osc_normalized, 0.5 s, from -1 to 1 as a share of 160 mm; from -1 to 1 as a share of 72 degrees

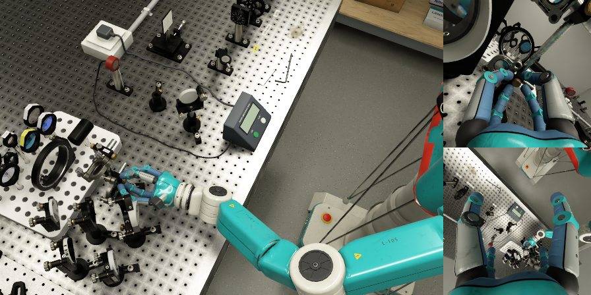R 419 -5 504, 0 0 -100, 0 100 0, 126, tips 0 -73 123, 72 0 123, 0 72 123, -72 0 123. L 719 419 93, 99 16 -4, 6 -9 99, 22, tips 0 18 123, 18 0 123, 0 -18 123, -18 0 123. Camera 385 696 963, 18 -46 -87, -90 -43 4

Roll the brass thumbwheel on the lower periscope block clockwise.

[0.000, 0.000, 0.000, 0.000, 0.000, 0.000, -1.00, 0.000, 0.000, 0.000, 0.000, 0.000, 0.000, 0.000, 0.000, 0.000, 0.000, 0.000, 0.000, -0.002, 0.002, 0.001, -0.006, 0.003, 0.001, 0.75, 0.000, -0.026, 0.000, -0.030, 0.000, -0.001, 0.000, 0.021, -0.001, 0.029, 0.000, -0.002]
